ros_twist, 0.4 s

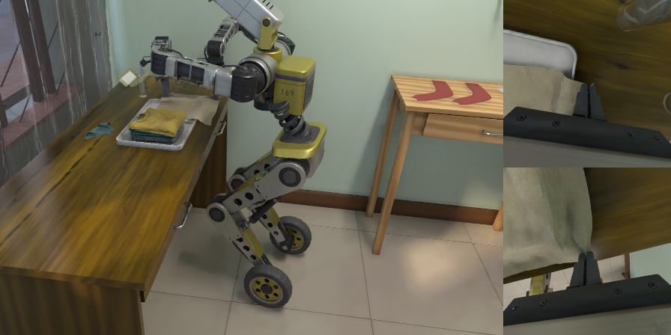R 286 -112 792, 1 -8 -100, 21 -97 8, 2. L 494 -59 791, 0 -4 -100, 21 -98 4, 2. Base. Camera -402 1469 1484, 27 -82 -51, -94 -34 5

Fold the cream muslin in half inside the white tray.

right_twist: {linear: {x: -0.011, y: 0.052, z: 0.052}, angular: {x: -0.14, y: -0.03, z: 0.00}}
right_gripper: {position: 0.000}
left_twist: {linear: {x: -0.011, y: 0.047, z: 0.050}, angular: {x: -0.08, y: -0.02, z: 0.00}}
left_gripper: {position: 0.000}
cmd_vel: {linear: {x: 0.000, y: 0.000}, angular: {z: 0.000}}
